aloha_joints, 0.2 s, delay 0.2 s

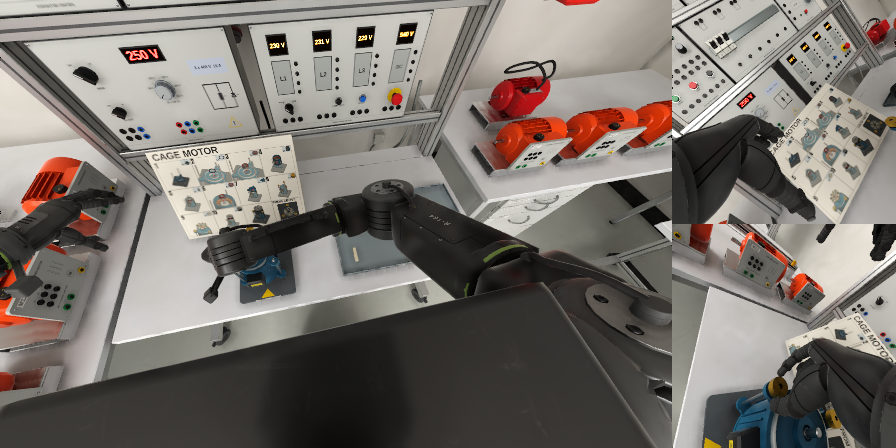R joints 59 -4 -94 95 29 -68 56, 358 216 180, -1 0 -100, 64 76 0, 16, tips 8 20 105, 17 60 105, 6 38 58, -9 34 52, -18 33 47. L joints -27 51 39 123 84 -54 -22, 429 382 337, 38 -18 -91, -82 38 -42, 81, tips 13 10 103, 18 -89 104, 3 -90 105, -11 -90 102, -24 -88 86. Torso joints 797. Base. Camera 118 -11 721, 49 -10 -86, -20 -98 0
[-0.464, 0.896, 0.684, 2.147, 1.464, -0.941, -0.381, 1.00, 0.013, 0.010, 0.103, 0.018, -0.089, 0.104, 0.003, -0.090, 0.105, -0.011, -0.090, 0.102, -0.024, -0.088, 0.086, 1.028, -0.070, -1.648, 1.654, 0.511, -1.181, 0.975, 0.20, 0.008, 0.020, 0.105, 0.017, 0.060, 0.105, 0.006, 0.038, 0.058, -0.009, 0.034, 0.052, -0.018, 0.033, 0.047, 0.797, 0.000, 0.000, 0.000]

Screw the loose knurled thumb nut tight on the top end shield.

[-0.464, 0.896, 0.684, 2.147, 1.464, -0.941, -0.381, 1.00, 0.013, 0.010, 0.103, 0.018, -0.089, 0.104, 0.003, -0.089, 0.105, -0.011, -0.090, 0.102, -0.024, -0.088, 0.086, 1.028, -0.070, -1.648, 1.654, 0.510, -1.181, 0.975, 0.00, 0.003, 0.035, 0.104, 0.022, 0.045, 0.103, 0.006, 0.038, 0.058, -0.009, 0.034, 0.052, -0.017, 0.034, 0.048, 0.797, 0.000, 0.000, 0.000]
